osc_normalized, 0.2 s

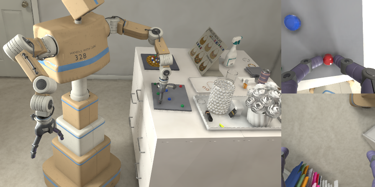R 405 -526 175, 0 0 -100, 0 100 0, 126, tips 0 -74 146, 0 74 147. L 460 296 28, 0 0 -100, 53 -85 0, 15, tips 0 16 146, 0 -16 146. Base. Camera 1188 -994 1071, -47 68 -56, 78 62 9

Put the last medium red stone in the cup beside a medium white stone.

[0.000, 0.000, 0.000, 0.000, 0.000, 0.000, -1.00, 0.000, 0.000, 0.000, 0.000, 0.000, 0.000, -0.037, 0.044, 0.098, 0.001, 0.001, 0.021, 0.99, 0.000, 0.000, 0.000, 0.000, 0.000, 0.000, 0.000, 0.000, 0.000]
